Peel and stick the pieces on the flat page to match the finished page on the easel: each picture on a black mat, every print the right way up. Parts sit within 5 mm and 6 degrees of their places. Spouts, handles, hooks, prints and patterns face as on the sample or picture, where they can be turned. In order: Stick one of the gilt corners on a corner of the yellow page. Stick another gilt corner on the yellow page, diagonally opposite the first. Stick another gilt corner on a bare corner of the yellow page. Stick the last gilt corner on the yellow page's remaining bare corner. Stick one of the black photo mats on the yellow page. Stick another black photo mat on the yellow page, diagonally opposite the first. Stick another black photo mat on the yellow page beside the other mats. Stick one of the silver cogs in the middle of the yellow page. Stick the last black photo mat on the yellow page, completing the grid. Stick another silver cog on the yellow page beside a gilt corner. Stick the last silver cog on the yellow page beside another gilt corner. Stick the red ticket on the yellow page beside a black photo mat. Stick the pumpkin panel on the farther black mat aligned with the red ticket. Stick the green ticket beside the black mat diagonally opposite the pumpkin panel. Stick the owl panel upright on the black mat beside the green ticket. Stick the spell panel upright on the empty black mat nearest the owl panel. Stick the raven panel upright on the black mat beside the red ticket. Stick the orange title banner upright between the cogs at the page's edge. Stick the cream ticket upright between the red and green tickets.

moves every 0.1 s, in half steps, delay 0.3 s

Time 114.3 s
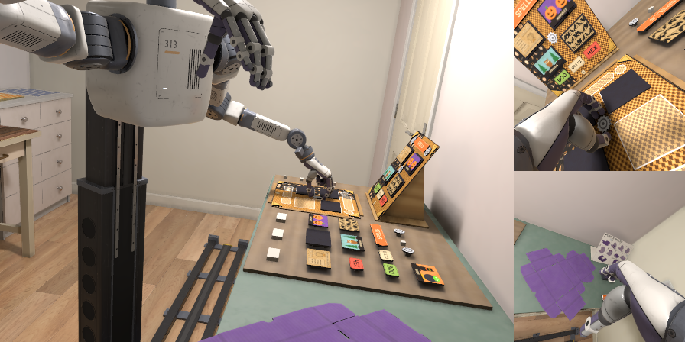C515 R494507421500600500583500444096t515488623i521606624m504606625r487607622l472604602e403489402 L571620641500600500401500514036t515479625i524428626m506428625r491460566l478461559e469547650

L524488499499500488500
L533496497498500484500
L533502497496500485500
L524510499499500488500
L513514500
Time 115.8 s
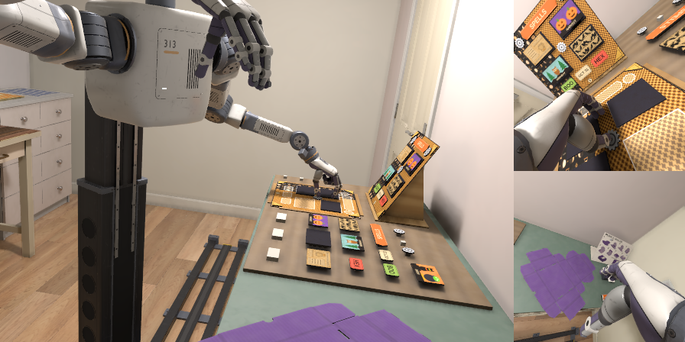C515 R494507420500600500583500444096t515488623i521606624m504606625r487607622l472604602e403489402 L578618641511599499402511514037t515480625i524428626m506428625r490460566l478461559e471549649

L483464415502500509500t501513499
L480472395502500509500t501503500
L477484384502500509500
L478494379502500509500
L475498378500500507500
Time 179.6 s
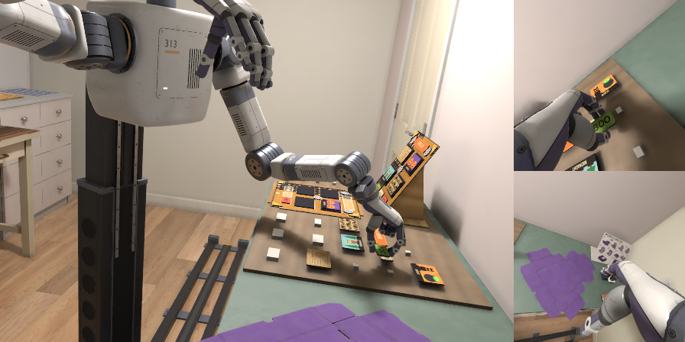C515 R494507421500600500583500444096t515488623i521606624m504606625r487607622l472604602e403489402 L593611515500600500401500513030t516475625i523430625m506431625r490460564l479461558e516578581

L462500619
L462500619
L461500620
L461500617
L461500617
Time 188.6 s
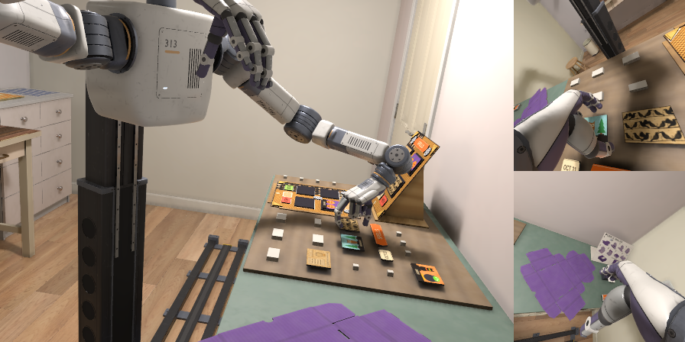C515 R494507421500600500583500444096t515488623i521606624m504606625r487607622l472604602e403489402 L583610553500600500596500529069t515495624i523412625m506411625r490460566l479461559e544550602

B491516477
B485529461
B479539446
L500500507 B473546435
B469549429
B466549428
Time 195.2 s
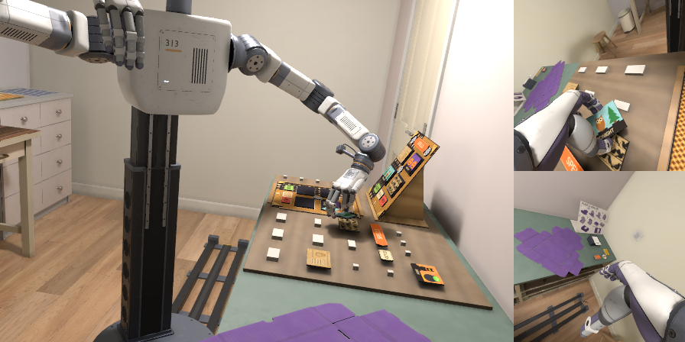C515 R445507454500600500552500415096t515488623i521606624m504606625r487607622l472604602e354489475 L577610575500600500568500573057t515489624i524417625m506417625r490459564l479461558e559532653

L485498602500426500500i500501500e328558568
L483500600502426499500e316570539
L482500599502426499500e316572512
L482502599501426502500e324572486
L482502599501426502500e337564468
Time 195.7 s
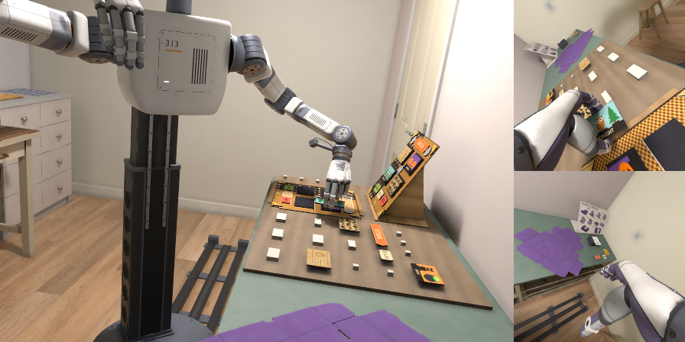C515 R445507455500600500552500415096t515488623i521606624m504606625r487607622l472604602e354489475 L573610598500600499517501599057t515489624i524417625m506417625r490459564l479461558e528539674

L481502597501426502500e359536466
L481502597500426500500
L481502597502428499500
L481502597502428499500
L481500597500426500500
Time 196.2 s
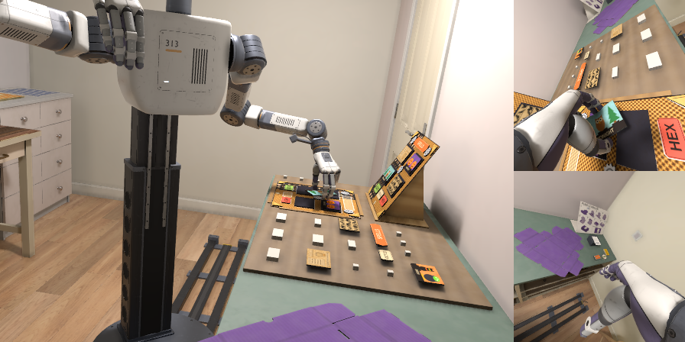C515 R445507455500600500552500415096t515488623i521606624m504606625r487607622l472604602e354489475 L568610622500600500455500590057t515489624i524417625m506417625r490459564l479461558e487554672

L483500596500426500500
L485502589500432500500e444488482
L486504578503440500500e459476499
L488512567503450500500e472474506
L490520550500462500500e482484503
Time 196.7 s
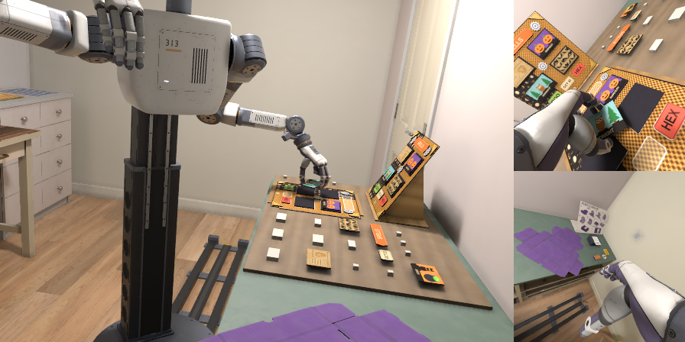C515 R445507455500600500552500415096t515488623i521606624m504606625r487607622l472604602e354489475 L564610646500600500412500547057t515489624i524417625m506417625r490459564l479461558e464553665

L495530534500474500500e495486506
L497532520500486500500e503488510
L499528508e507490512
L500520503500498500500e506492511
Le505494506
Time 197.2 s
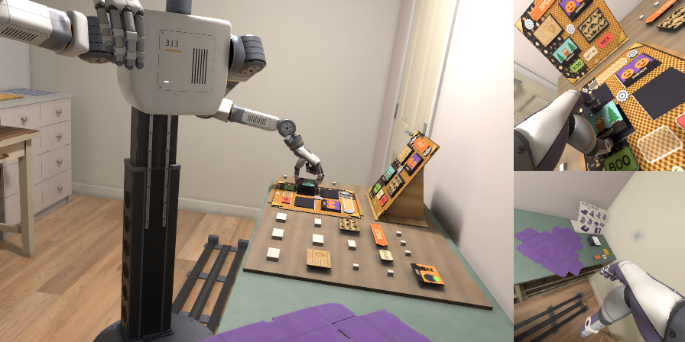C515 R445507455500600500552500415096t515488623i521606624m504606625r487607622l472604602e354489475 L562614659500600500401500514057t515489624i524417625m506417625r490459564l479461558e458549665

hold
hold
hold
hold
hold
hold
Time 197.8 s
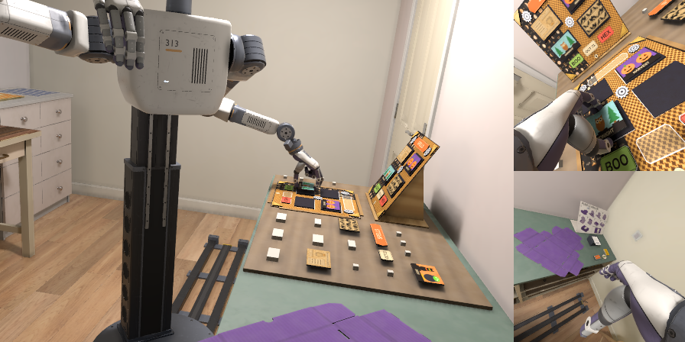C515 R445507455500600500552500415096t515488623i521606624m504606625r487607622l472604602e354489475 L562618660500600500401500513057t515489624i524417625m506417625r490459564l479461558e459547667

L499504498
L500506497
Lt500499500
Lt500501500i500499500m500499500
Lt500504500i500496500m500496500
hold
Lt500502500i500498500
Lt500501500r500500501l500500501
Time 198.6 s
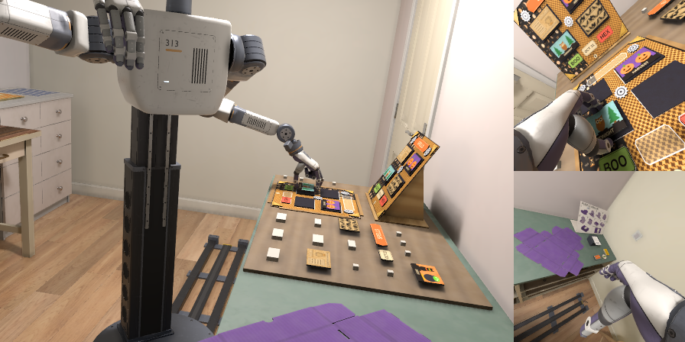C515 R445507455500600500552500415096t515488623i521606624m504606625r487607622l472604602e354489475 L562618660500600500401500513059t515490624i524416625m506416625r490459564l479461558e459547667

L500494500
L500488500r500500502l500500502
L513486500500500497500
L524490499r500501501
L540494500499500496500
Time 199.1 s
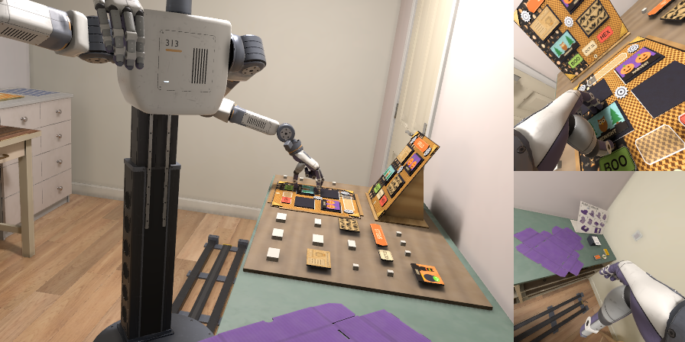C515 R445507455500600500552500415096t515488623i521606624m504606625r487607622l472604602e354489475 L562618660500600500401500513065t515493624i524413625m506413625r490459565l479461558e459547667

L544498499499500496500
L543504500498500494500
L533508500499500496500
L517512500
L506514498
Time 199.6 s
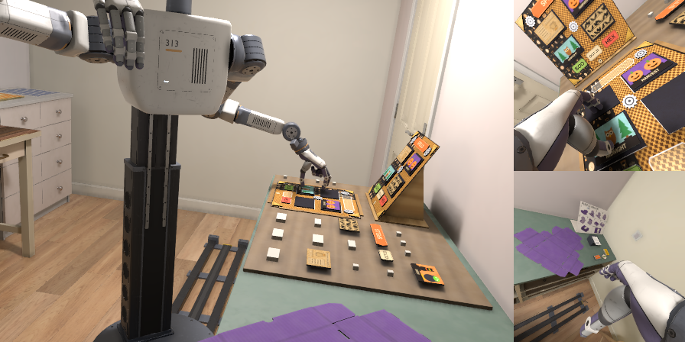C515 R445507455500600500552500415096t515488623i521606624m504606625r487607622l472604602e354489475 L569616660503600500401503513065t515493624i524413625m506413625r490460566l479461560e464549668

L500510500
hold
L498510501
Lt501499501
hold
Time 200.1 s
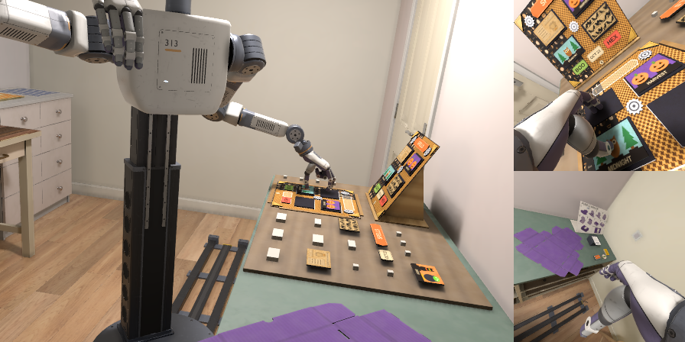C515 R445507454500600500552500415096t515488623i521606624m504606625r487607622l472604602e354489475 L573617660504600499401504513065t514493624i524413625m506413625r490460566l479461560e468551669

L497506500
L498500497502502499500
L498490487500508500500t501502500i500498500m500498500
L497476472500516500500t502503500
L495466454501528502500t500503500
L490468434502540503500
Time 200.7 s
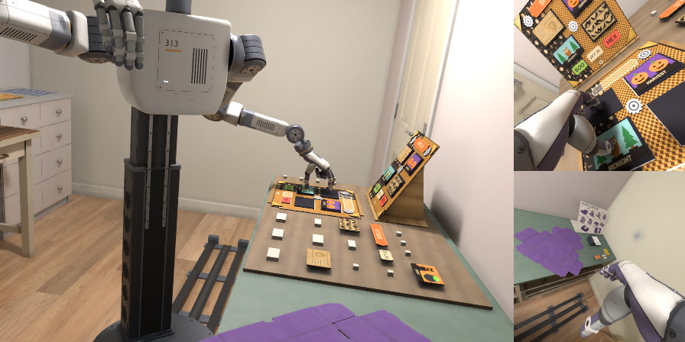C515 R445507455500600500552500415096t515488623i521606624m504606625r487607622l472604602e354489475 L572617659504600500401504513064t515492625i524413625m506413625r490460566l479461560e468551669

L489476416501552504500e527478525
L487488397501562504500e534496515
L487494384500568503500e546506511
L486498375500574503500e554524499
L484500376500574503500e553550480
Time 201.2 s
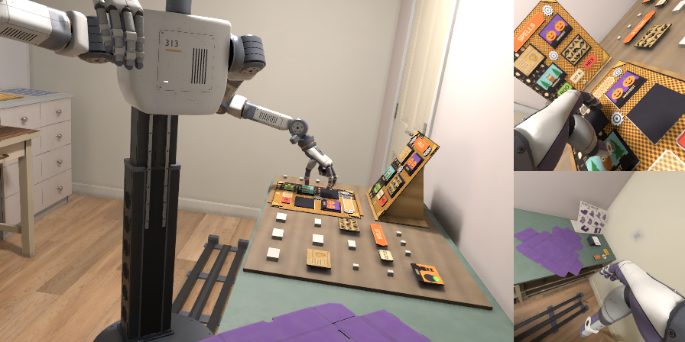C515 R445507455500600500552500415096t515488623i521606624m504606625r487607622l472604602e354489475 L570611645501600500410501543070t515496625i524412625m506411625r490460566l479461560e471544674

L486500375498574501500e555568463
L486500375500574500500e572552473
L487500377500576500500e595530486
L484500376500576500500
L486500375498574501500
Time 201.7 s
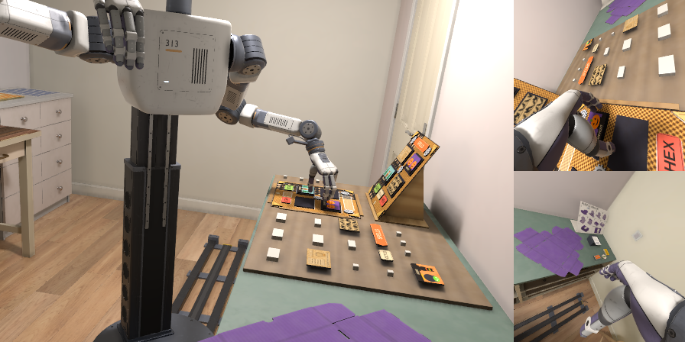C515 R445507455500600500552500415096t515488623i521606624m504606625r487607622l472604602e354489475 L567610615500600500451500587070t515496625i524412625m506411625r490460566l479461560e482553672

L486500375498574501500
L486500375498574501500e650502459
L484500376498574501500
L484500376500574500500
L486500375500574500500
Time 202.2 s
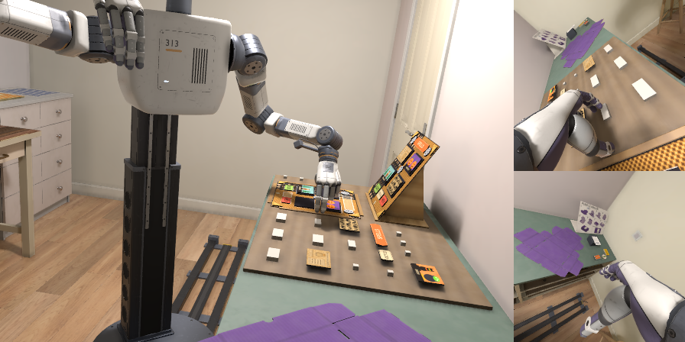C515 R445507455500600500552500415096t515488623i521606624m504606625r487607622l472604602e354489475 L563610585500600500512500599070t515496625i524412625m506411625r490460566l479461560e509558667

L486500375498574501500e609518375
L486500375498574501500e587524356
L484500376498574501500e566526342
L484500376500574500500e550522331
L485498374498574501500
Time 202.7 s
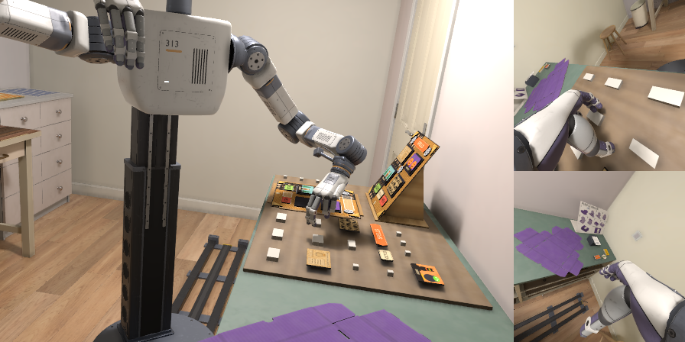C515 R445507455500600500552500415096t515488623i521606624m504606625r487607622l472604602e354489475 L559611555500600500568500573070t515496625i524412625m506411625r490460566l479461560e542560646

L485496378500570500500
L486496385500566500500
L489502403499556498500
L491508422497546500500
L493512445498534501500
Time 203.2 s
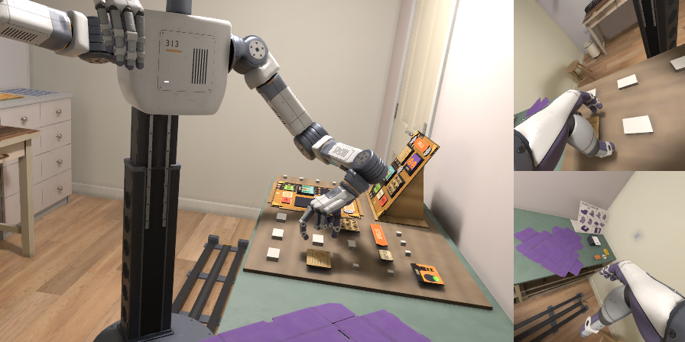C515 R445507455500600500552500415096t515488623i521606624m504606625r487607622l472604602e354489475 L556611525500600501598500520070t515496625i524412625m506411625r490460566l479461560e554564606

L495512464500522500500
L498510481500512500500
L500506493
hold
hold
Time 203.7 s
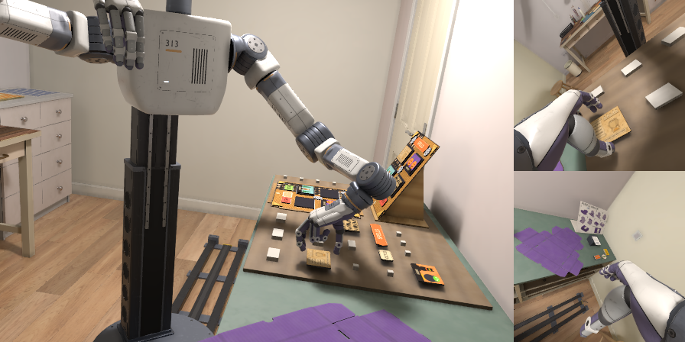C515 R445507455500600500552500415096t515488623i521606624m504606625r487607622l472604602e354489475 L554613510500600501599500488070t515496625i524412625m506411625r490460566l479461560e553559579

hold
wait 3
L499508498
L499516498t500497500i500502500m500502500
L499522498t500500499i500501500m500501500l500500499
L500522500t500498500i500501500m500502500l501500500
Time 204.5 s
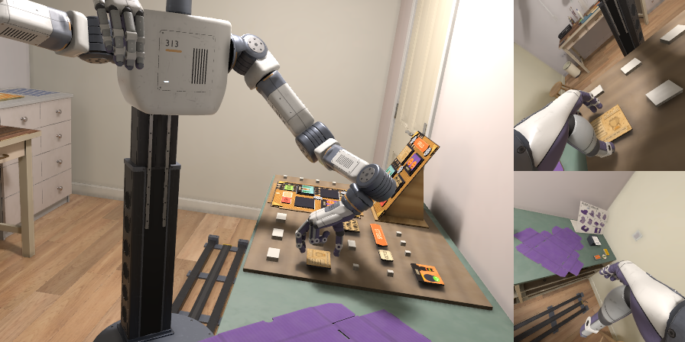C515 R445507455500600500552500415096t515488623i521606624m504606625r487607622l472604602e354489475 L554613510500600500599500487070t515496625i524412625m506411625r490460566l479461560e552559578

L500518500t499500500i500501500l500500499
L500512500t500499500l500500501
hold
hold
hold
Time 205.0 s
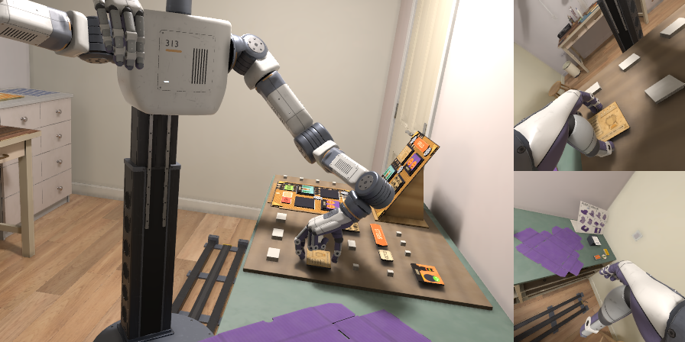C515 R445507455500600500552500415096t515488623i521606624m504606625r487607622l472604602e354489475 L554618509499600500599501487066t515494625i524413625m506413625r490460566l479461559e551559577

Lt500498500i500501500m500501500l500500499
Lr500499499
Lr500499500
Lt500498500i500501500m500501500r500500499
L503500500r500500501
L507500500r500500499
L510500500t500498500i500501500m500501500l501500499
Lt500499500r500500501l501500501
Li500502500m500502500
Ll500500501
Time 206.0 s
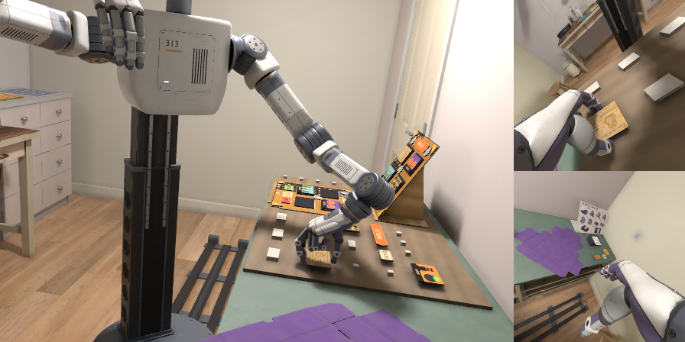C515 R445507455500600500552500415096t515488623i521606624m504606625r487607622l472604602e354489475 L554618509500600500599500487061t515491624i524415625m506415625r490460565l478461559e551559576

Lt500498500i500501500m500501500r499500500
Lr500500499l500500499
Lr500500498l500500498
hold
hold
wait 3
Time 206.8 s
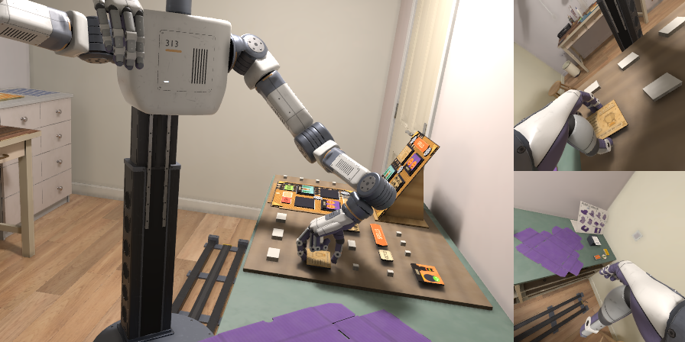C515 R445507455500600500552500415096t515488623i521606624m504606625r487607622l472604602e354489475 L555618509500600500599500487060t515488624i524414625m506413626r490460564l479461558e551559576

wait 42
L502502499
L502506499
hold
hold
hold
hold
hold
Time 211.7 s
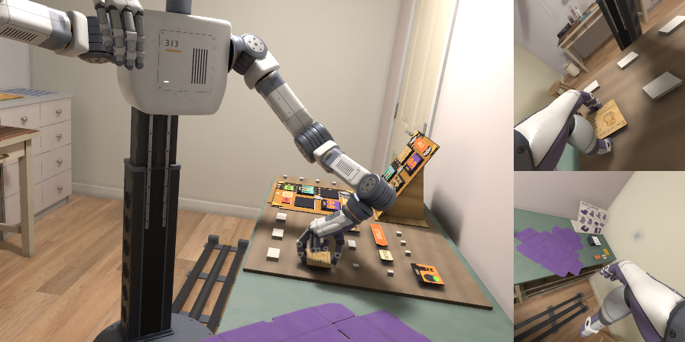C515 R445507455500600500552500415096t515488623i521606624m504606625r487607622l472604602e354489475 L555619509500600500599500487060t515488624i524413625m506413626r490460564l479461558e551559576

hold
L503500500
L504500499
hold
Li500501500m500502500
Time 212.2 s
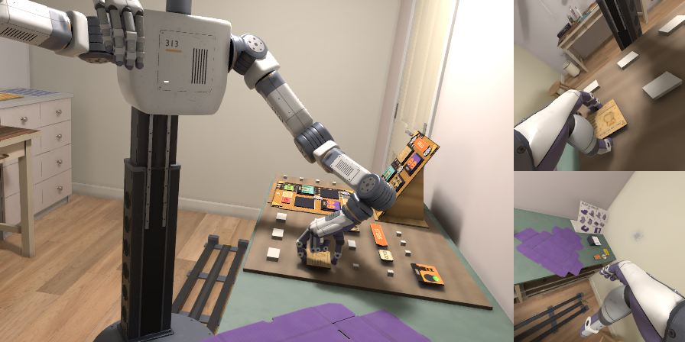C515 R445507455500600500552500415096t515488623i521606624m504606625r487607622l472604602e354489475 L555619509500600500599500487060t515488624i524413625m506413626r490460564l479461558e551559576

Lt500499500i500501500
hold
Li500501500
hold
Li500501500
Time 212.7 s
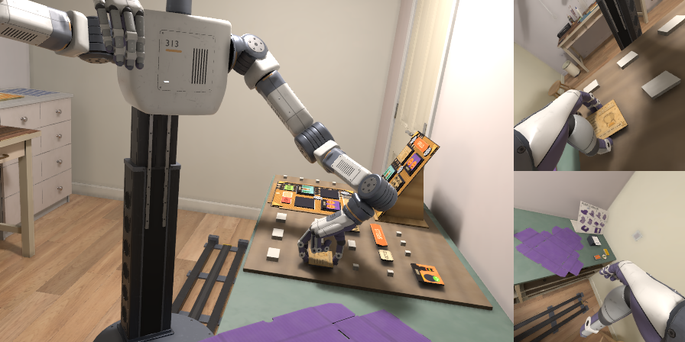C515 R445507455500600500552500415096t515488623i521606624m504606625r487607622l472604602e354489475 L555619509500600500599500487058t515488624i524415625m506415626r490460564l479461558e551559576

L501498502
L501490504500498500500
L502480513500492500500
L505470526500484500500
L508468547500472500500
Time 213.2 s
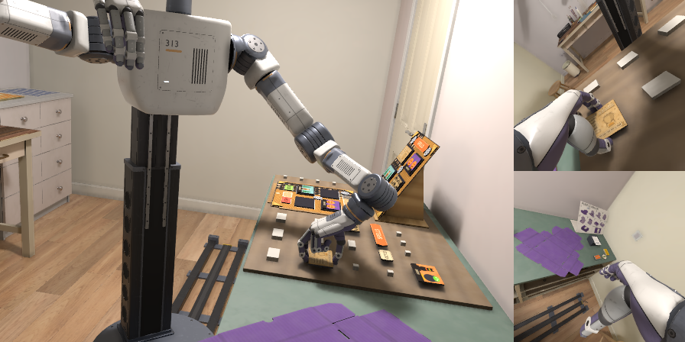C515 R445507455500600500552500415096t515488623i521606624m504606625r487607622l472604602e354489475 L555619509500600500599500487058t515488624i524416625m506416626r490460564l479461558e551559576

L512466566500460500500
L518476587500448500500
L520484603500438500500
L523494616500430500500t500498500
L523498620500428500500
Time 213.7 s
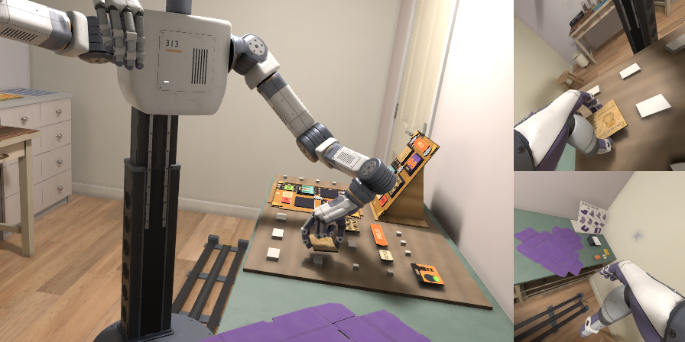C515 R445507454500600500552500415096t515488623i521606624m504606625r487607622l472604602e354489475 L557612519500600500600500509058t515488624i524416625m506416626r490460564l479461558e554561590

L525500622500426500500
L522500621500426500500i500501500m500501500e452472659
L522502621500426500500e435472650
L522502621500426500500e419474634
L523502623500426500500i500501500e405476620
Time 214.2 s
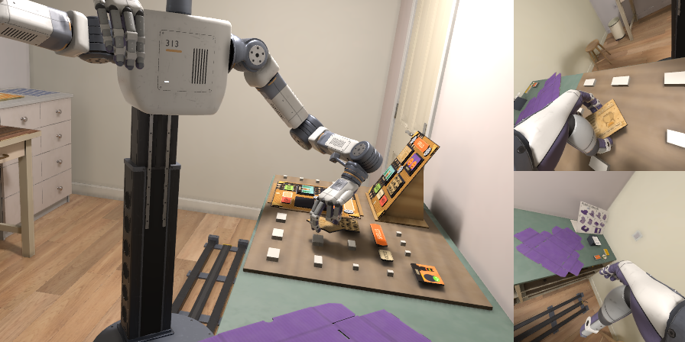C515 R445507455500600500552500415096t515488623i521606624m504606625r487607622l472604602e354489475 L563610547500600500577500563057t515487624i524416625m506416626r490460564l479461558e552560629

L524502625501426502500e389482602
L524502625501428502500
L525502622502426499500
L523502623502426499500
L523500623502426499500
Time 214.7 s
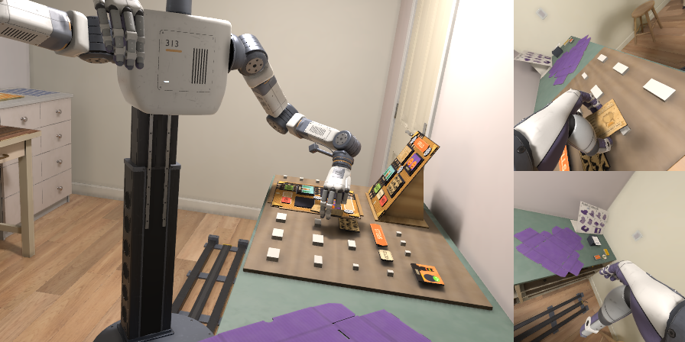C515 R445507455500600500552500415096t515488623i521606624m504606625r487607622l472604602e354489475 L569610576500600499526501597056t515487624i524416625m506416626r490460564l479461558e532555661

L523500623502426499500
L525502622502426499500
L525502622500426500500e408508497
L525500619500428500500e412530474
L523502620501426502500e422536464
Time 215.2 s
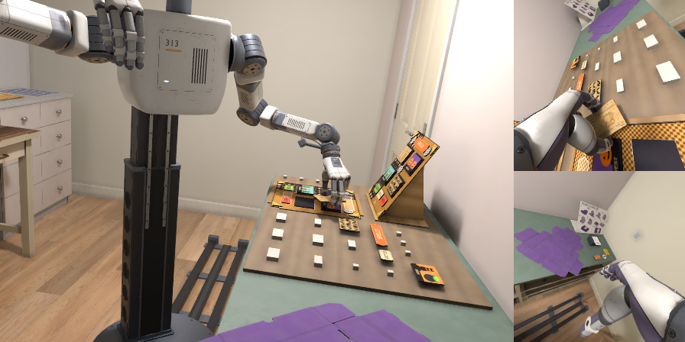C515 R445507455500600500552500415096t515488623i521606624m504606625r487607622l472604602e354489475 L575610607501600500464501593056t515487624i524416625m506416626r490460564l479461558e503552673

L523502620501426502500e442518476
L523502616501430502500e460506487
L522502609502434499500e472508486
L519508594502442499500e481518479
L515516576502452499500
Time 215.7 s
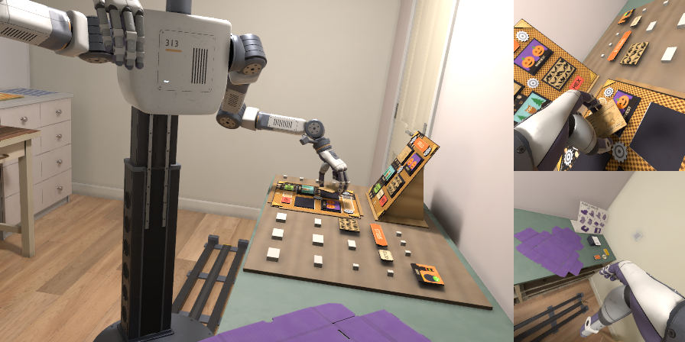C515 R445507454500600500552500415096t515488623i521606624m504606625r487607622l472604602e354489475 L581610636500600499416500555056t515487624i524416625m506416626r490460564l479461558e483556669

L513524553500466500500
L508530534500478500500
L505530516500488500500
L502526509
L501518502
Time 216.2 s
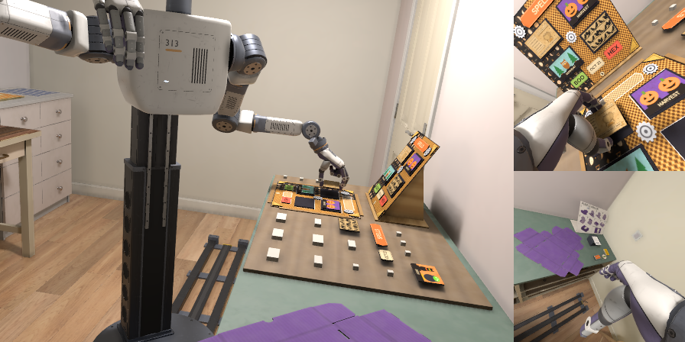C515 R445507455500600500552500415096t515488623i521606624m504606625r487607622l472604602e354489475 L584613656500600499401500516056t515487624i524416625m506416626r490460564l479461558e479560665

hold
L500502497
hold
hold
hold
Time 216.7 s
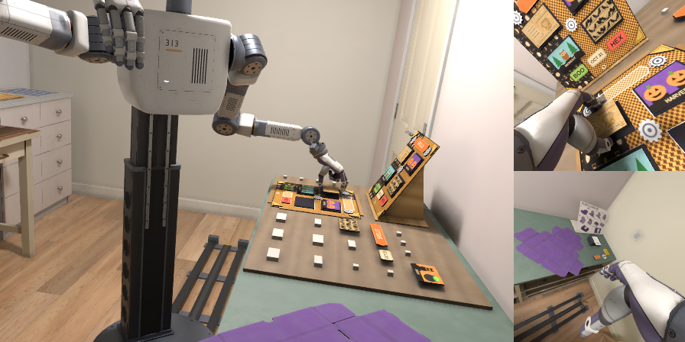C515 R445507455500600500552500415096t515488623i521606624m504606625r487607622l472604602e354489475 L585618657500600499401500513056t515487624i524416625m506416626r490460564l479461558e480562663

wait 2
L500502500503498500500
L498504501
hold
Lt500501500i500499500m500499500
Lt500504500i500496500m500496500
hold
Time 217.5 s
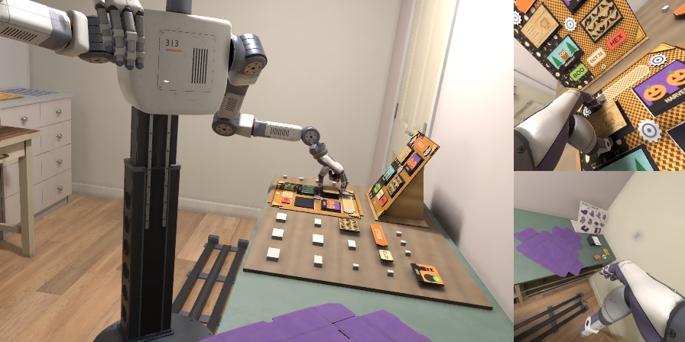C515 R445507455500600500552500415096t515488623i521606624m504606625r487607622l472604602e354489475 L585618657500600501401500512056t515487624i524416625m506416626r490460564l479461558e479562662

hold
L500498500t500502500i500501500m500500499r500500501l500500501
L500494500i500501500m500501500
L503488500m500501500
L513486500t500501500r500500501
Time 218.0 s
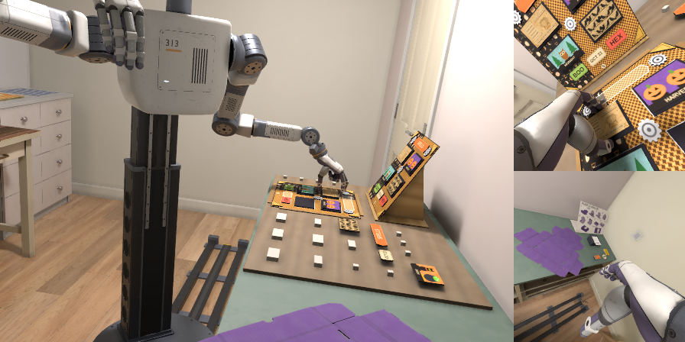C515 R445507455500600500552500415096t515488623i521606624m504606625r487607622l472604602e354489475 L585618657500600501401500512064t515491624i524413625m506413626r490460564l479461558e479562662

L527490499499500498500
L539494498499500496500l500500501
L546500498499500496500
L542504499499500496500
L532508499
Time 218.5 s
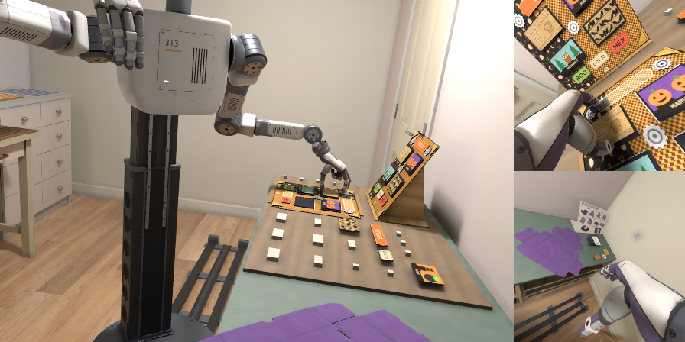C515 R445507455500600500552500415096t515488623i521606624m504606625r487607622l472604602e354489475 L588616657501600500401501512064t515492624i524414625m506414625r490460566l478461559e481562663

L517512500
L507514500
L502512499
hold
hold
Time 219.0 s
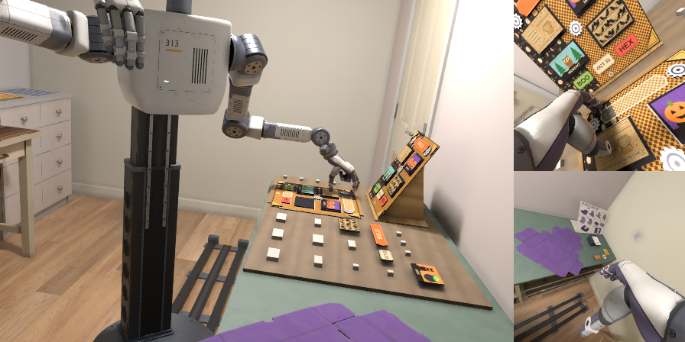C515 R445507455500600500552500415096t515488623i521606624m504606625r487607622l472604602e354489475 L596617657503600500401503512065t515493624i524414625m506414625r490460566l478461560e489564663

L498510501
Lt501498500
L497506500
L498500497
L496488485t501501500i500498500m500498500
L497476470500500500500
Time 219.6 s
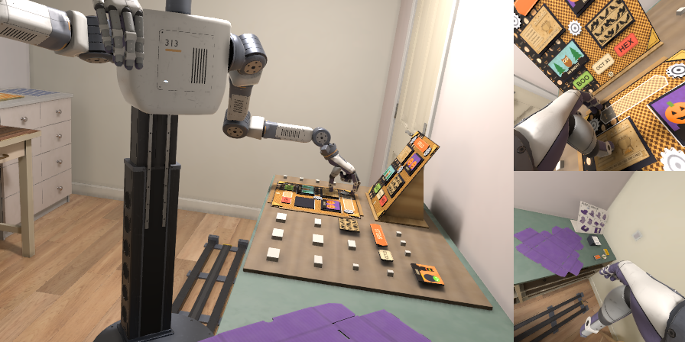C515 R445507454500600500552500415096t515488623i521606624m504606625r487607622l472604602e354489475 L596618657503600500401503512065t515494624i524414625m506414625r490460566l478461560e490564663

L495466446501500502500t500502500i500498500m500498500
L491466422
L488474401500500503500t500501500
L487486387500500503500
L489496380e512530463
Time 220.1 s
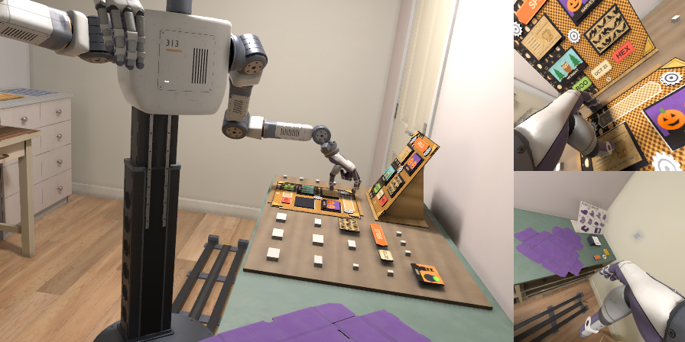C515 R445507455500600500552500415096t515488623i521606624m504606625r487607622l472604602e354489475 L595614652502600500401502512067t515494624i524412625m506412625r490460566l478461560e489564662

L489500376500500503500e518524471
L486500375e525516481
L484500376e529516478
L486500375e528526461
L487502377
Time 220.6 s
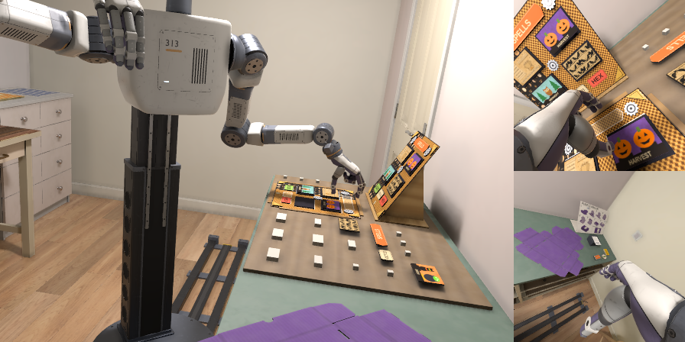C515 R445507455500600500552500415096t515488623i521606624m504606625r487607622l472604602e354489475 L592610625500600500401500512068t515495624i524412625m506412625r490460566l478461560e490571654

L487502377
L487502380e534528442
L488504391e540516460
L491510412e533512465
L492514436
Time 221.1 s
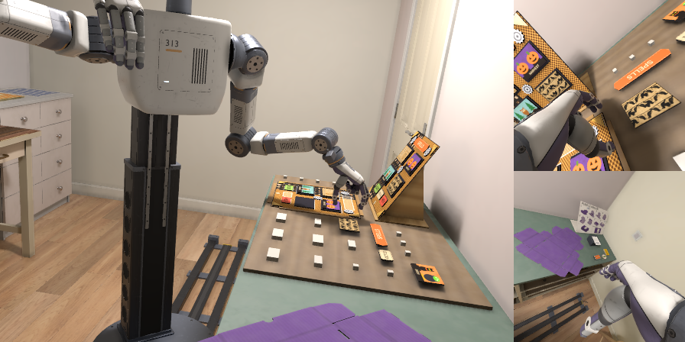C515 R445507455500600500552500415096t515488623i521606624m504606625r487607622l472604602e354489475 L589611595500600500401500512068t515495624i524412625m506412625r490460566l478461560e497578643

L495514456
L496512475
hold
hold
hold
